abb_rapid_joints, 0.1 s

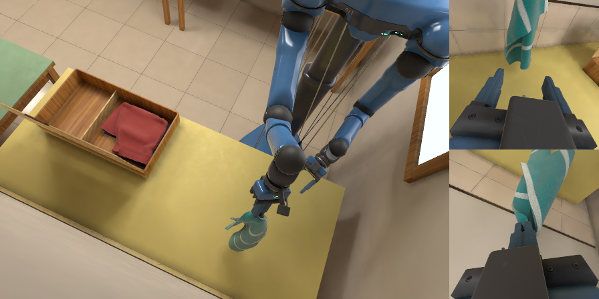R joints -12 63 76 -8 -111 153, 751 -101 569, 47 -3 -88, -49 82 -29, 5. L joints -18 -13 123 15 -40 -15, 516 36 317, 83 -44 -34, -47 -88 0, 70. Torso joints 841. Base. Camera 957 -205 1403, -39 -7 -92, -38 92 9
T_ROB_R: MoveAbsJ [-12.1,62.8,75.6,-8.0,-110.9,153.4], vmax, fine, tool0;
T_ROB_R: g_MoveTo 4.8;
T_ROB_L: MoveAbsJ [-17.9,-13.5,122.7,14.9,-40.3,-14.7], vmax, fine, tool0;
T_ROB_L: g_MoveTo 69.5;
Set_torso [841.1];
Set_base [0.0,0.0,0.0];

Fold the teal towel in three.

T_ROB_R: MoveAbsJ [-11.2,65.5,70.3,-6.3,-110.6,157.7], vmax, fine, tool0;
T_ROB_R: g_MoveTo 0.0;
T_ROB_L: MoveAbsJ [-20.0,-12.1,121.3,10.5,-39.7,-10.3], vmax, fine, tool0;
Set_base [0.0,-0.1,0.0];
